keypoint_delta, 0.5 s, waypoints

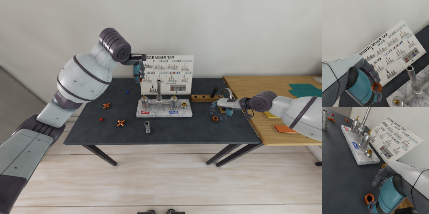R 375 577 419, -2 100 3, -63 -3 77, 46, tips 21 25 153, 34 91 155, 9 91 154. L -127 370 534, 0 100 3, -11 3 -99, 24, tips 21 -34 153, 35 -77 155, 9 -79 154. Base. Head 0 50. Camera 1412, 0 77 64, 100 0 0

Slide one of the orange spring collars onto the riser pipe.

R500500500503500496497500503t500500500i500500500m500500500 L602453481504500513493501484t501489497i498506498m499504498 B500500500
